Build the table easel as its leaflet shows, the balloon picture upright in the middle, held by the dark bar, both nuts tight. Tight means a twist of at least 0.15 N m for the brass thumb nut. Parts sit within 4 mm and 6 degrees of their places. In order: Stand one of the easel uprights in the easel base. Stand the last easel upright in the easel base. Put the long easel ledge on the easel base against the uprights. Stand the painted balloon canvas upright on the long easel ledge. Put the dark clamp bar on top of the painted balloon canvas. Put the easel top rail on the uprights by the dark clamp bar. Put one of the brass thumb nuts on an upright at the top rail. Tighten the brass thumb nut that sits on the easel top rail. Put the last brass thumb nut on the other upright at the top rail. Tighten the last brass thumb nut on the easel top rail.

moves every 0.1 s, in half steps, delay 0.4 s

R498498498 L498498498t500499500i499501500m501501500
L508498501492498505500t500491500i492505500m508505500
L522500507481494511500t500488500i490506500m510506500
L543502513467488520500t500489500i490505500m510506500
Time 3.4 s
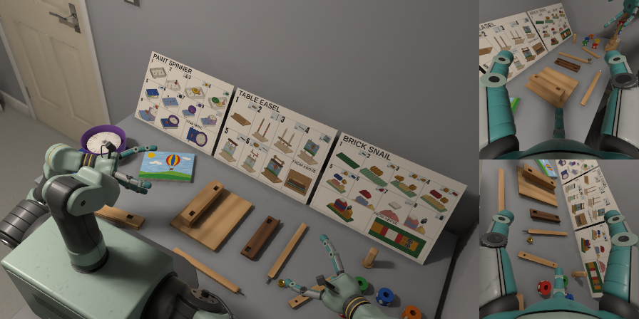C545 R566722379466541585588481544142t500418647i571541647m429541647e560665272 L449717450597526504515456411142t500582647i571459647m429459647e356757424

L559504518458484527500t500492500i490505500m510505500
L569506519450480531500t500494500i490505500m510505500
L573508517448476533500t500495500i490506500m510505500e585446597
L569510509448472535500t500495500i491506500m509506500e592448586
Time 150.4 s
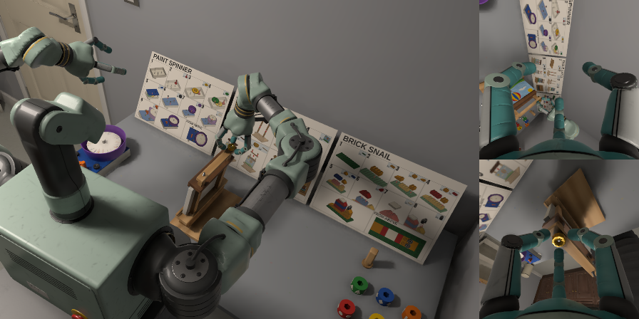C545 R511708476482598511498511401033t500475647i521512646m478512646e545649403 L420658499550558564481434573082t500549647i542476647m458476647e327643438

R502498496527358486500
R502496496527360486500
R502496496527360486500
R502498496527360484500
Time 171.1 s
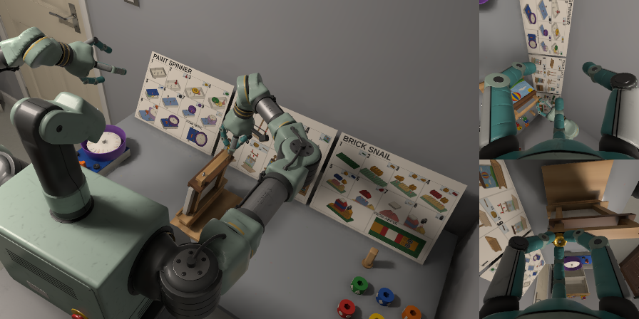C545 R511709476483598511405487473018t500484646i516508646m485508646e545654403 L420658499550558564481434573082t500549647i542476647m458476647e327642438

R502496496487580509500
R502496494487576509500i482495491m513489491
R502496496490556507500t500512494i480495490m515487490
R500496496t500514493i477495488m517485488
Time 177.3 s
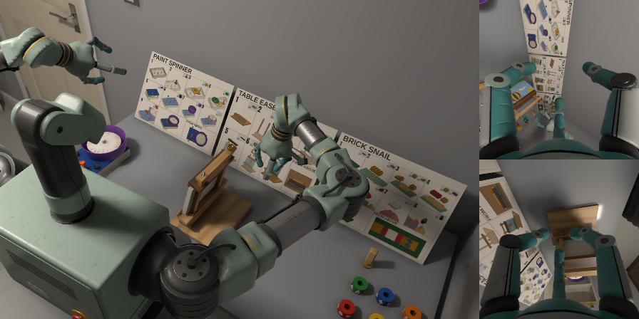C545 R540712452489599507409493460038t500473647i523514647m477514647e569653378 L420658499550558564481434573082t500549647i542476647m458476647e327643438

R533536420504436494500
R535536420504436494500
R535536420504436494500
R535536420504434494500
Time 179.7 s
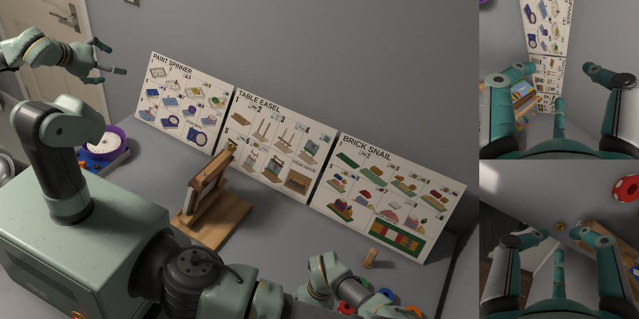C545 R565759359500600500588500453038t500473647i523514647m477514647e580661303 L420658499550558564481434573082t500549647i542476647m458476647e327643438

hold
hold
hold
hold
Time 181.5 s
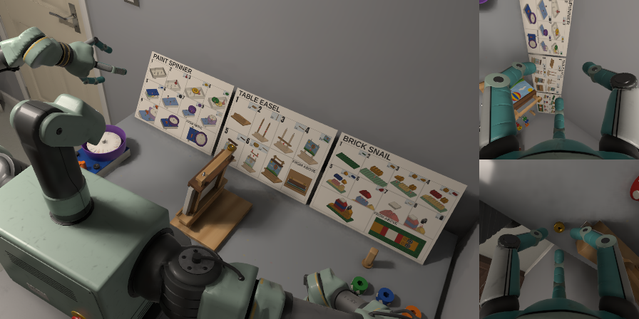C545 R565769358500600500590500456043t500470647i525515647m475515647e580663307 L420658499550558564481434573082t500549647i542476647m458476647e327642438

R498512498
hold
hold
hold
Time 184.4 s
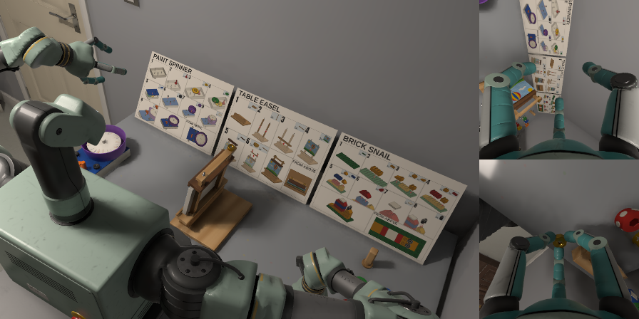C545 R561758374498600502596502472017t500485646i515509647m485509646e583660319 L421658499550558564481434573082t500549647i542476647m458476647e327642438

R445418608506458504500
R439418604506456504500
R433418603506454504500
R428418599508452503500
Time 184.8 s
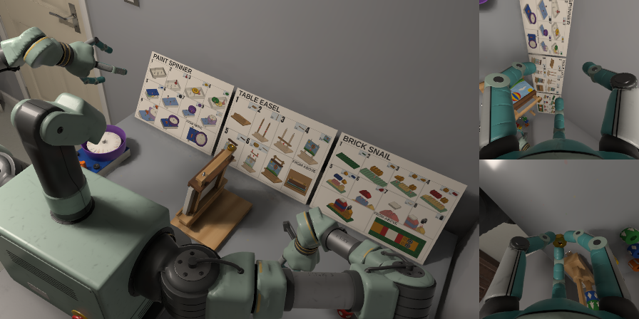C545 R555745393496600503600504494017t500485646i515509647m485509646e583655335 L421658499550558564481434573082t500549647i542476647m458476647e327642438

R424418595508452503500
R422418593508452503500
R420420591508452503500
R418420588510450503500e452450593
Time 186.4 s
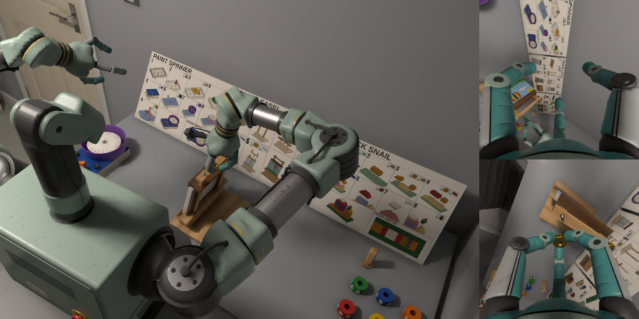C545 R495699445483598512547498588017t500485646i515509647m485509646e555631391 L420658499550558564481434573082t500549647i542476647m458476647e327643438

R500500496
hold
Rt500511495i481492490
hold
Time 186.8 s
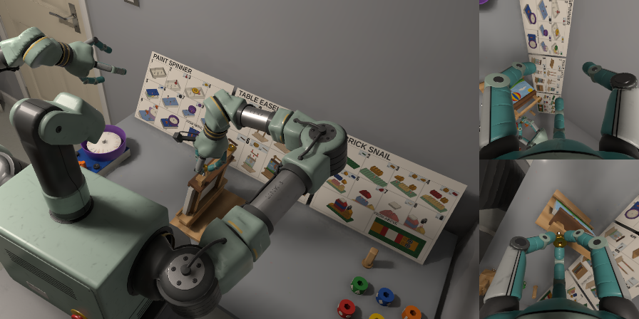C545 R491703447482598512543497590017t500485646i515509647m485509646e554634393 L420658499550558564481434573082t500549647i542476647m458476647e327642438

hold
hold
R504498494
hold
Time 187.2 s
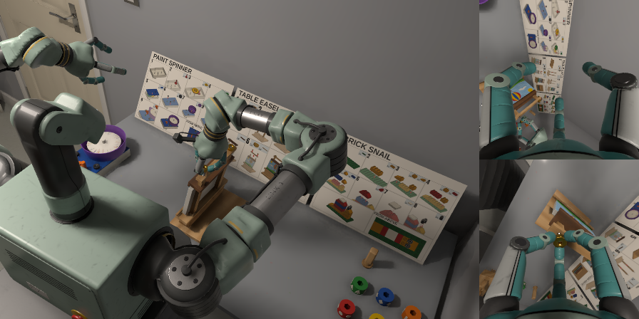C545 R491704447482598512543497590017t500485646i515509647m485509646e554634393 L420658499550558564481434573082t500549647i542476647m458476647e327643438

hold
hold
hold
R502498496
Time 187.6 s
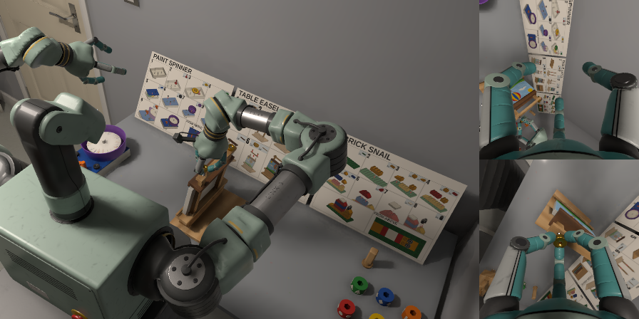C545 R491704446482598512543497590017t500485646i515509647m485509646e554634393 L420658499550558564481435573082t500549647i542476647m458476647e327642438

R504502496
R506508496
R504512498
R502512498
R500512500
R500510498
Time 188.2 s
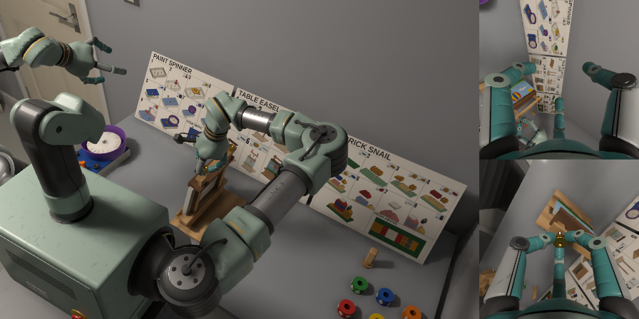C545 R492704446482598512544497590017t500485646i515509647m485509646e555634393 L420658499550558564481435573082t500549647i542476647m458476647e327642438

R498512498
R498510498
R498512498
R498512498
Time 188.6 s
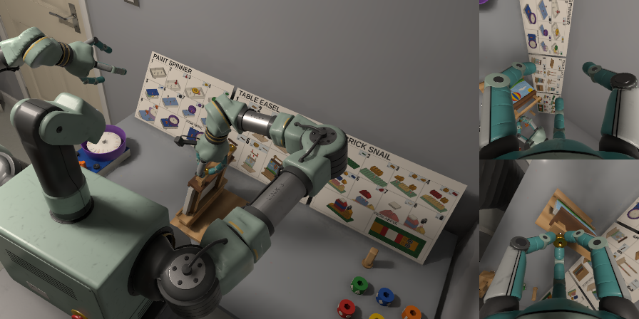C545 R492707446482598512543497590017t500485646i515509647m485509646e555636393 L420658499550558564481434573082t500549647i542476647m458476647e327642438

hold
R502496496
hold
hold
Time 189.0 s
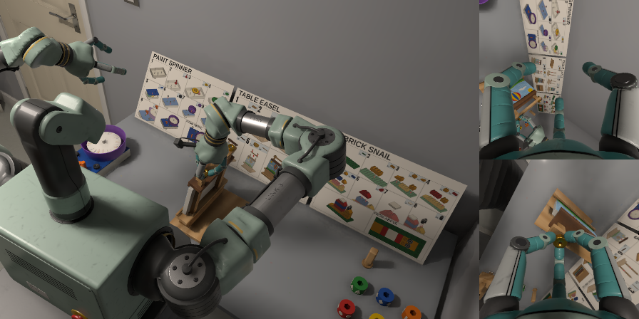C545 R492708447482598512544497590017t500485646i515509646m485509646e554637394 L420658499550558564481434573082t500549647i542476647m458476647e327642438

hold
hold
hold
R500498496492542505500
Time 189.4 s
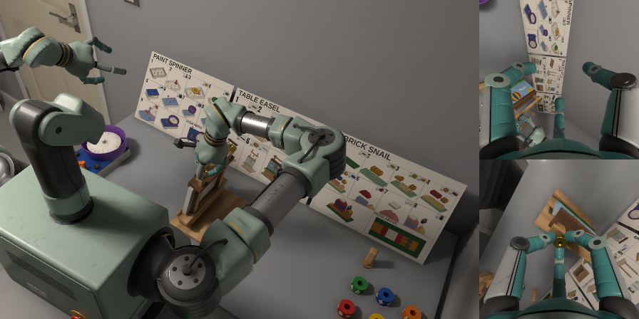C545 R492708447482598512543497590017t500485646i515509646m485509646e554637394 L420658499550558564481435573082t500549647i542476647m458476647e327643438

R500498496485586511500
R500498498477622516500
R500498498475632516500
R500498498475634516500t500510496i481493490m519493490
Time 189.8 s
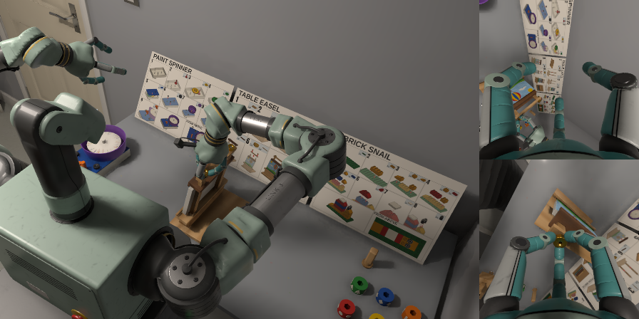C545 R492708447482598512547498588017t500485646i515509647m485509646e554637394 L420658499550558564481434573082t500549647i542476647m458476647e327642438

R500498498475634516500
R502498496475634518500
R502498498475634518500
R502500496475634518500
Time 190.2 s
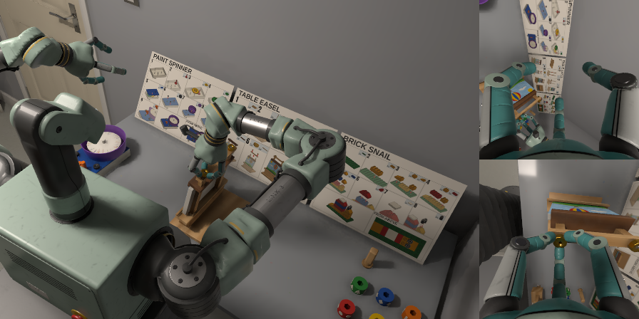C545 R491708447482598512593513535017t500485646i515509646m485510646e555640394 L420658499550558564481434573082t500549647i542476647m458476647e327642438

R502500498475634516500
R502500496475634516500
R502498496475634516500
R502498496475634516500
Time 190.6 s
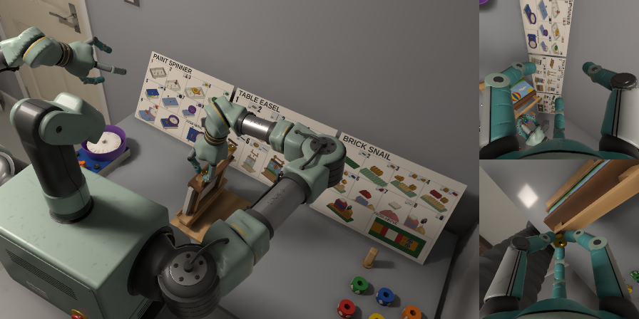C545 R492708447482598512589522459017t500485646i515509647m485510646e555644394 L420658499550558564481435573082t500549647i542476647m458476647e327642438

R502500496475634516500
R502500496475634516500
R500500496475634516500
R500498496475634516500i480494490m518491490
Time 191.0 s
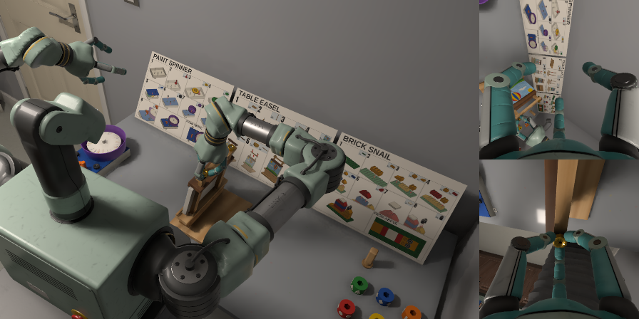C545 R492708447482598512532517407017t500485647i515509647m485510646e556648394 L420658499550558564481435573082t500549647i542476647m458476647e327642438

R500500496475632518500
R500498496475632518500e494544502
R502500494475634518500
R502500494475634516500
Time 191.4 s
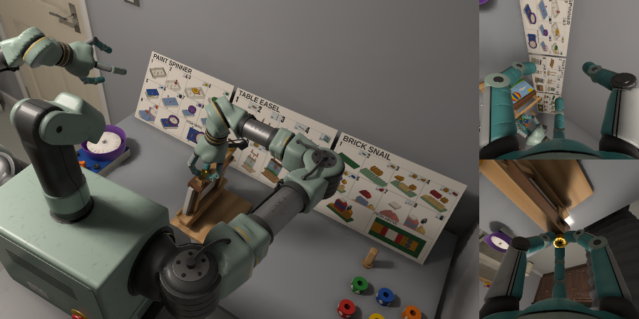C545 R492708447482598512456503410017t500485647i515509647m485510646e556653394 L420658499550558564481434573082t500549647i542476647m458476647e327642438

R500500496475634516500
R500498496475634516500
R500498496475634516500
R500500496475634516500
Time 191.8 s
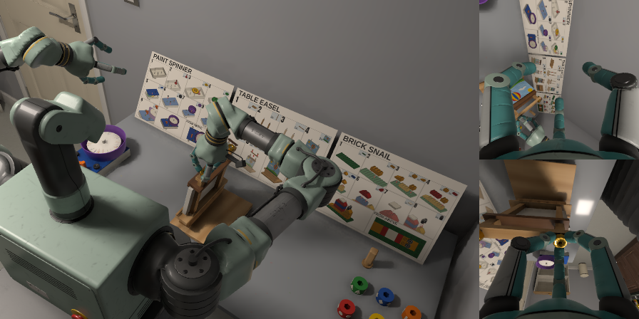C545 R492708447482598512407486466017t500485647i515510647m485509646e555660394 L420658499550558564481434573082t500549647i542476647m458476647e327642438

R500498496477626516500
R500498496483590511500i481492490m519493490
R500498496492550507500
hold
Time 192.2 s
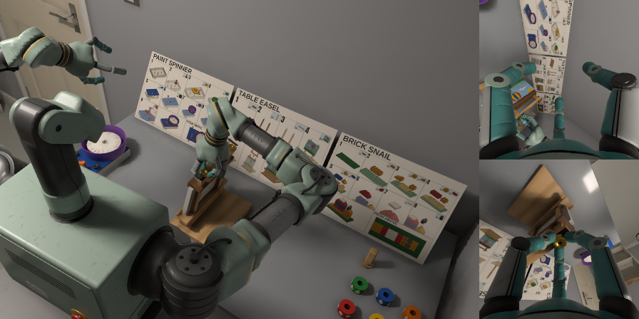C545 R492708447482598512412479543017t500485647i515510647m485509646e554666394 L420658499550558564481434573082t500549647i542476647m458476647e327642438

hold
R502498498500500500500
hold
hold
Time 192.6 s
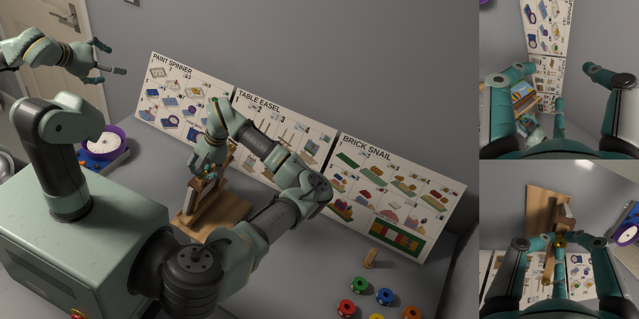C545 R492708447482598512437479575017t500485646i515510647m485510646e553670394 L420658499550558564481435573082t500549647i542476647m458476647e327642438

hold
Rt500505498i490496496m510496496
Rt500501500i499500500m501500500
Rt500498500i501501500m499501500
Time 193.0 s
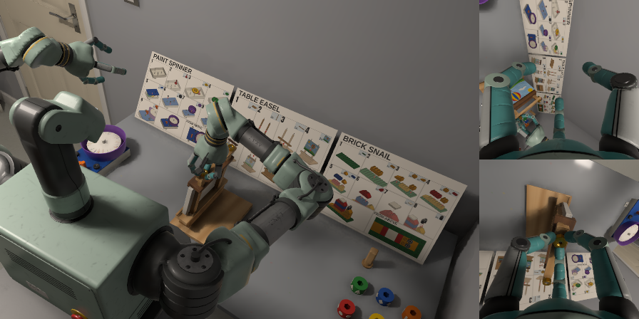C545 R492708447482598512437479575019t500485647i515510647m484510647e553670394 L420658499550558564481434573082t500549647i542476647m458476647e327642438

R500500496t500497500i502501500m498501500
Rt500496499i503502499m497502499
Rt500492500i506503500m494503500
Ri505502500
Ri503501500m497501500
Rt500498500
hold
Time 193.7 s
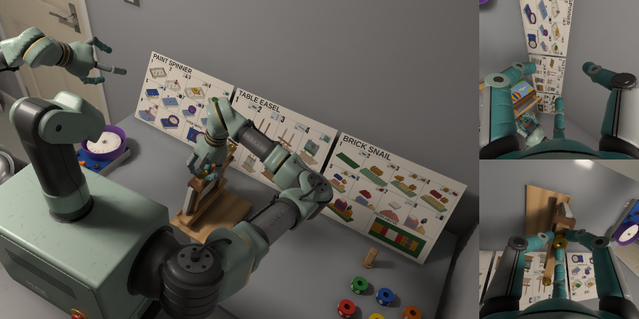C545 R492709447482598512437479575027t500480646i519512647m481512646e553670394 L420658499550558564481435573082t500549647i542476647m458476647e327642438

R502496498
R502494498
R500492498504476498500
R500492498511436491500
R500494498519396487500
R502496498525376484500
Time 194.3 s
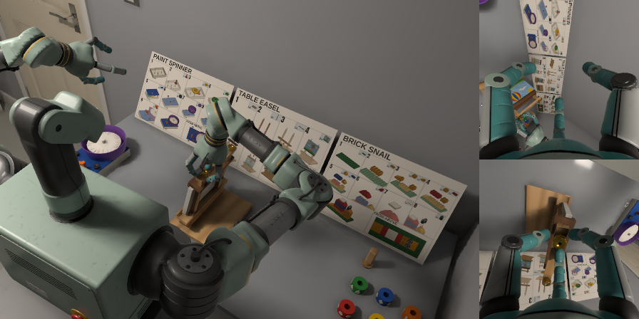C545 R492709447482598512437479575034t500475647i522513647m478513646e553670394 L420658499550558564481434573082t500549647i542476647m458476647e327642438

R502498496525368484500
R502498496525368484500
R500498496525366484500
R500496496525368484500
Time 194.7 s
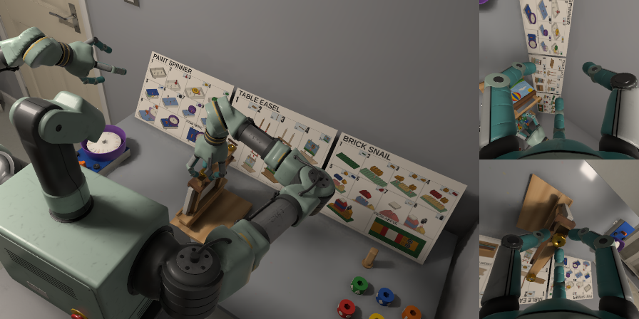C545 R492708447482598512409479537034t500475647i522513647m478513646e554665394 L420658499550558564481434573082t500549647i542476647m458476647e327642438

R500498496525366484500
R502496496525368484500
R502498496525366484500
R502498496525368484500
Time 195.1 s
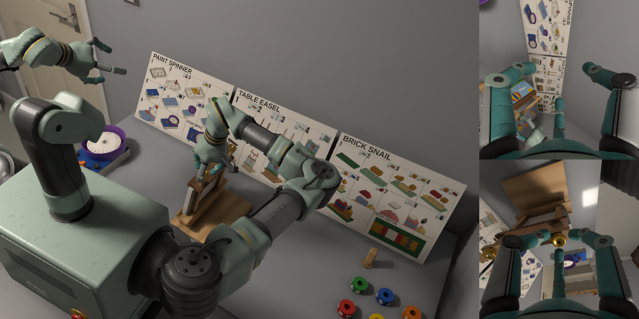C545 R492708447482598512409488461034t500475647i522513647m478513646e555659394 L420658499550558564481434573082t500549647i542476647m458476647e327642438

R502496498525366482500
R502498498525366482500
R500496498525366484500e494478504
R500498496525366484500
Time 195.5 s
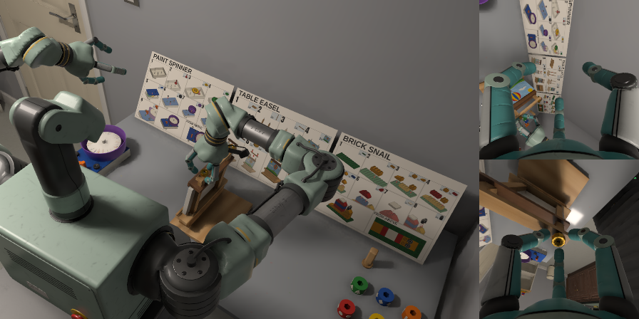C545 R492708447482598512453502412034t500475647i522513647m478513646e556654394 L420658499550558564481434573082t500549647i542476647m458476647e327642438

R500498496525368484500
R502496496527368484500
R502496496525366484500
R502498496525366484500
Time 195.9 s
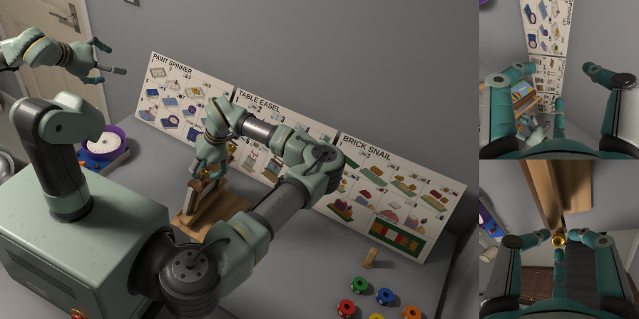C545 R492708447482598512537518409034t500475647i522513647m478513646e556648394 L420658499550558564481435573082t500549647i542476647m458476647e327643438

R502498496525366484500
R500496498525368484500
R500496498525366484500
R500498496525366484500
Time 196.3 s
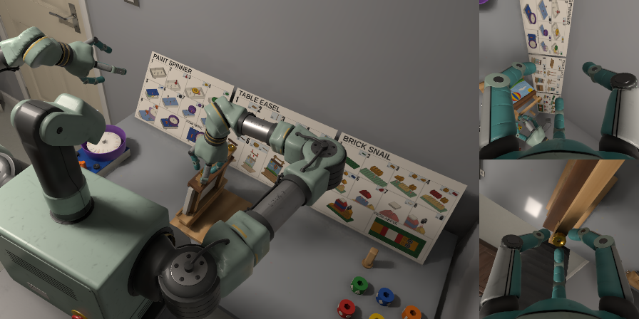C545 R492708447482598512591521464034t500475647i522513647m478513646e555643394 L420658499550558564481435573082t500549647i542476647m458476647e327643438

R502498496525366484500
R502498496525368484500
R502498498525368482500
R500496498525366484500
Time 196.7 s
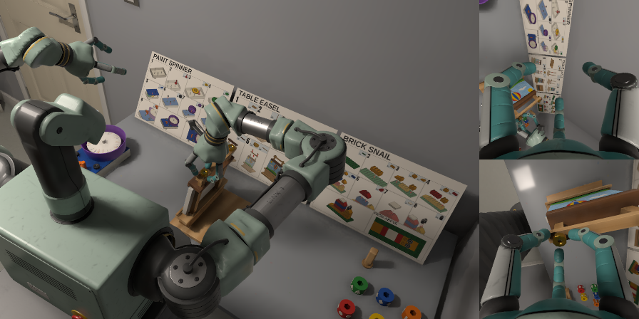C545 R492708447482598512591512540034t500475647i522513647m478513646e555639394 L420658499550558564481434573082t500549647i542476647m458476647e327643438

R500498496525366484500
R500496496525366484500
R500498496521390487500
R502498496513430491500
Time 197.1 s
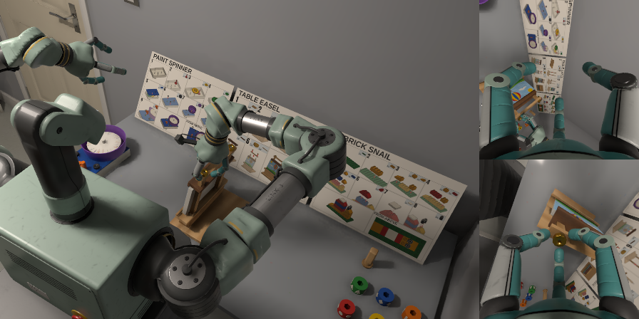C545 R492708447482598512537496593034t500475647i522513647m478513646e554636394 L420658499550558564481434573082t500549647i542476647m458476647e327643438

hold
hold
hold
hold
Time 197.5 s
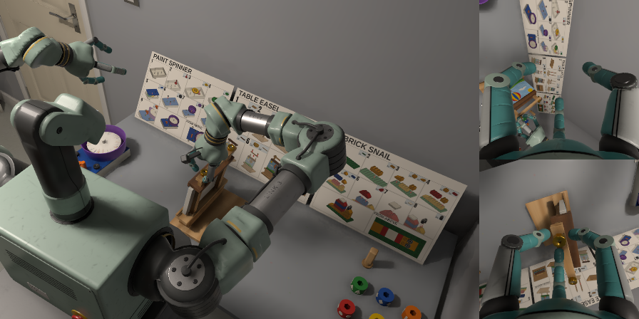C545 R492708447482598512473483595034t500475647i522513647m478513646e553634394 L420658499550558564481435573082t500549647i542476647m458476647e327643438

R500496498t500509500i493495500m507496500
Rt500512500i490494500m510494500
R500496500t500512500i490494500m510494500
Rt500503500i495497500m505497500
Rt500504497i495497497m505497497
R500500496500506500500t500509495i489493493m511494493
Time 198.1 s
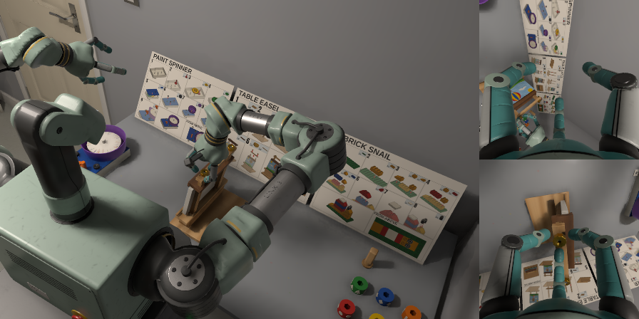C545 R492708447482598512469483594028t500479647i519511647m480511647e553634394 L420658499550558564481434573082t500549647i542476647m458476647e327643438

R500500496492544505500t500514492i484491489m517490489
R500498496485586511500t500514493i483491490
R502496496479620515500i484492491
R502496496475632518500
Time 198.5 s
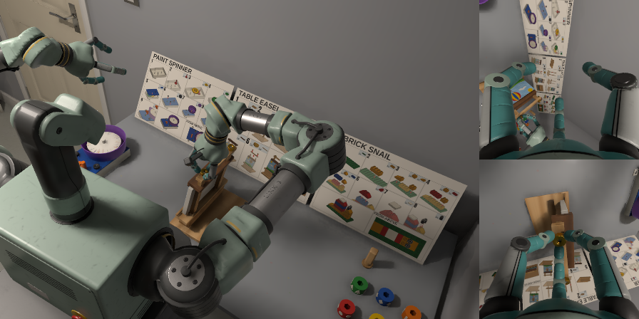C545 R492708447482598512469483594019t500483647i515509648m484509648e553634394 L420658499550558564481434573082t500549647i542476647m458476647e327643438

R502496496475636518500
R502498498475638518500
R500498498475638516500
R500498496475638516500
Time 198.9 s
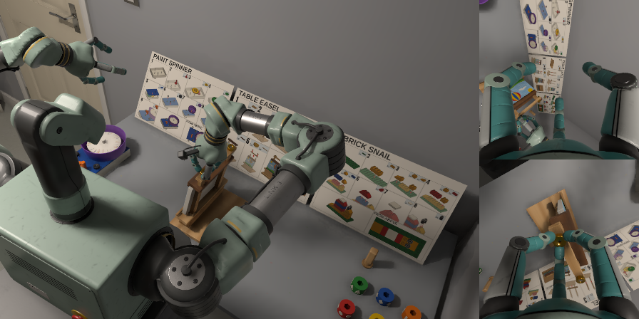C545 R492708447482598512507489599017t500484646i515508646m485509646e554635394 L420658499550558564481435573082t500549647i542476647m458476647e327643438

R500496496475638518500
R502498496475636518500i483493491m515489491
R502498496475636518500
R502498496475636518500
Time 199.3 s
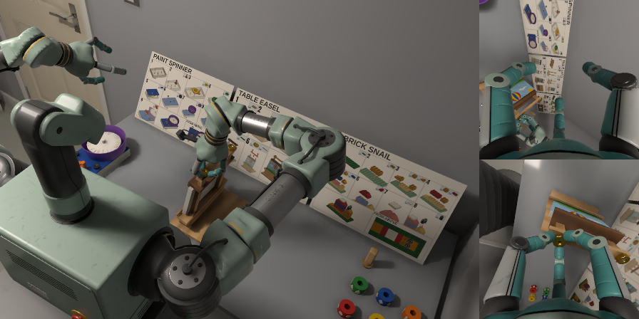C545 R492708447482598512581508558017t500484646i515507646m485509646e554639394 L420658499550558564481434573082t500549647i542476647m458476647e327643438

R500498496473638518500
R500498496475638518500
R500498496473638516500
R502498496475636516500
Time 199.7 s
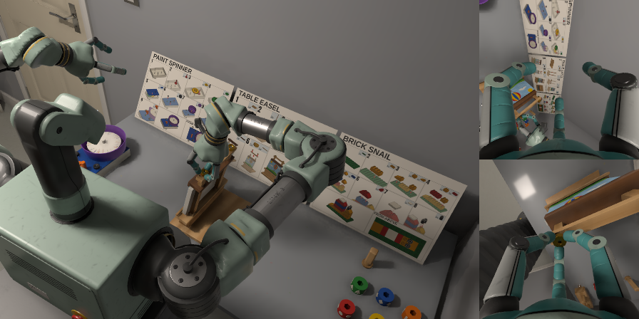C545 R492708447482598512596520482017t500484646i515508646m485509646e555643394 L420658499550558564481435573082t500549647i542476647m458476647e327643438

R500498496475636518500
R502498496475638518500i482494491
R502498496475638518500
R500496498473638518500
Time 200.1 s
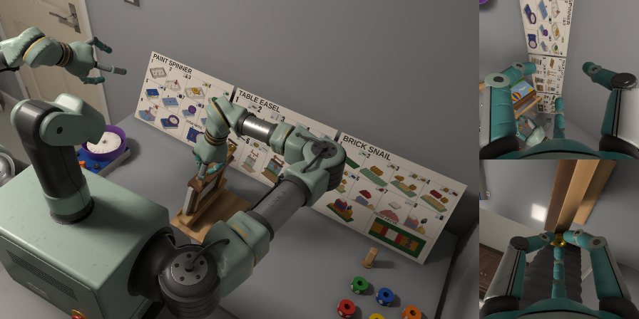C545 R492708447482598512551520416017t500484646i515508646m485509646e556647394 L420658499550558564481435573082t500549647i542476647m458476647e327643438

R500496498473636516500
R500498498473636516500e494540504
R500498496475636516500
R500498496475638518500
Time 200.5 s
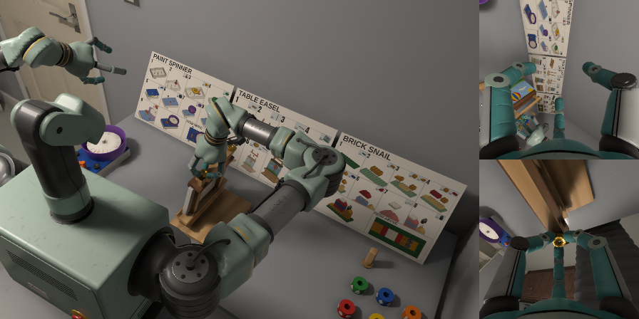C545 R492708447482598512475508404017t500484646i515508646m484508646e556652394 L420658499550558564481435573082t500549647i542476647m458476647e327643438

R500498496475638518500
R502496496475638518500
R500498496475636516500
R500498498475636516500
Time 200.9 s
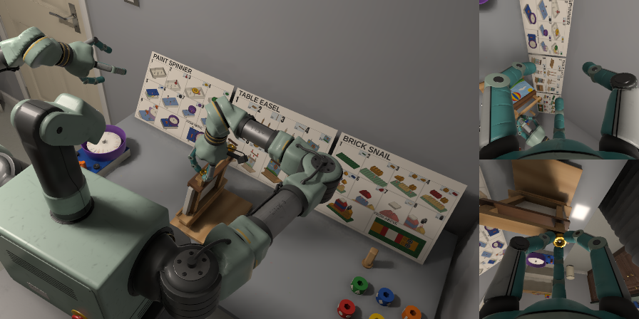C545 R492708447482598512414490450017t500484646i515509646m484508646e555658394 L420658499550558564481434573082t500549647i542476647m458476647e327643438

R500498498475636518500
R502498498475630518500i483492491m517491491
R502498496483594511500
hold
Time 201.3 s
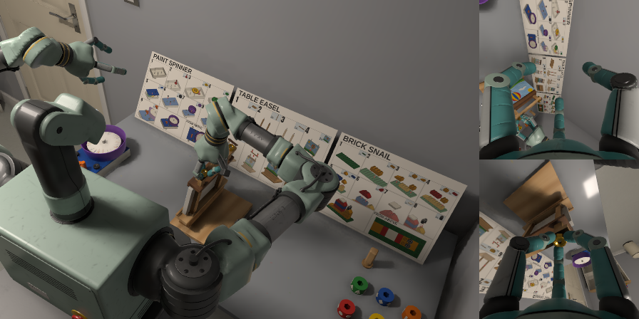C545 R492708447482598512406479528017t500484646i514509646m484508646e554665394 L420658499550558564481434573082t500549647i542476647m458476647e327643438

hold
R500496498500504500500
hold
hold
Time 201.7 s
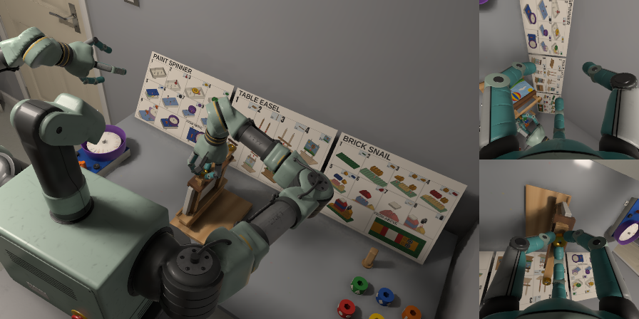C545 R492708447482598512447480582017t500485646i515508646m484508646e553670395 L420658499550558564481435573082t500549647i542476647m458476647e327643438

hold
hold
Rt500509496i486495493m513493493
Rt500503499i495498498m505498498
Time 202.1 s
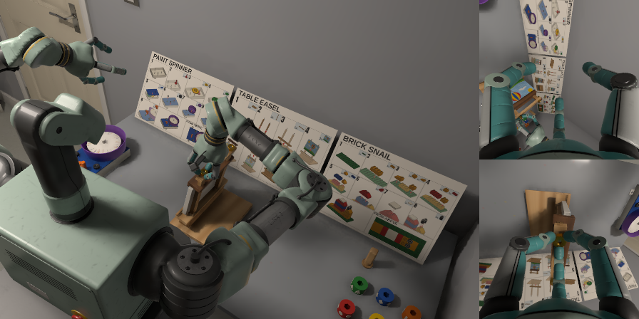C545 R492708447482598512450480584018t500484646i515508647m484509646e553670395 L420658499550558564481434573082t500549647i542476647m458476647e327643438

R502498496t500499500i501500500m499500500
Rt500498500i502501500m498501500
Rt500497500i502502500m497501500
Rt500496500i503502500m497502500
Rt500493500i505503500m495503500
Rm497502500
hold
Ri501501500
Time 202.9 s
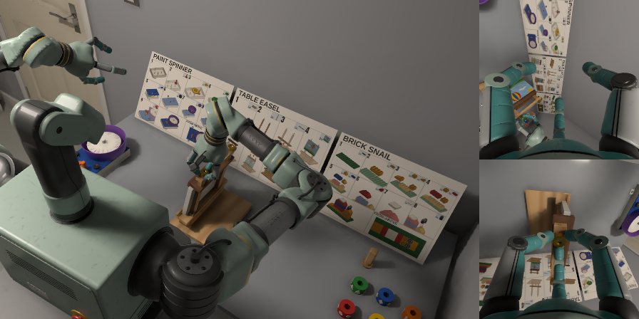C545 R492708447482598512450480584024t500481647i518510647m481510647e553670395 L420658499550558564481434573082t500549647i542476647m458476647e327643438

hold
R500496496
R500496496502492500500
R500496496508456495500
R502496498515414491500
R502496498523382486500
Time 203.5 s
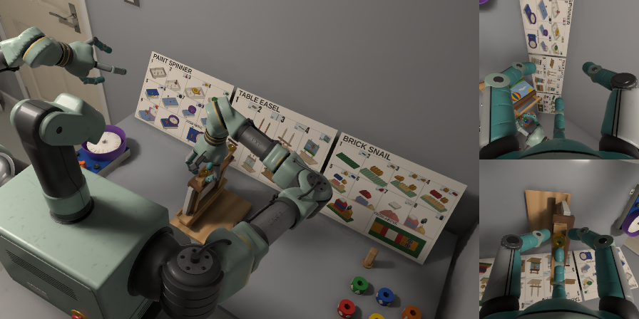C545 R492708447482598512450480584034t500475647i522512647m479512647e553670395 L420658499550558564481434573082t500549647i542476647m458476647e327643438

R502496496525368484500
R500498496525364482500
R500496496525364482500
R500498498525364484500
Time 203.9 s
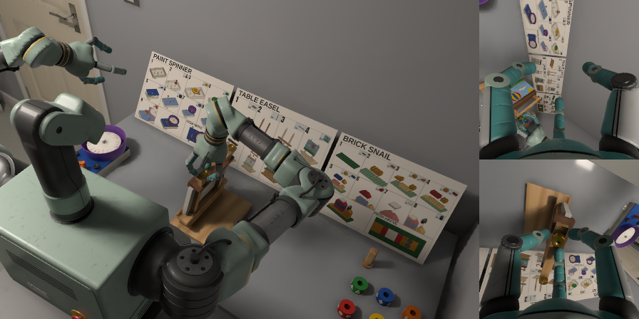C545 R492708447482598512422478558034t500475647i522512647m479512647e554666394 L420658499550558564481435573082t500549647i542476647m458476647e327643438

R502496496525364484500
R502498496527364484500
R502498496527364484500
R502498496527364484500
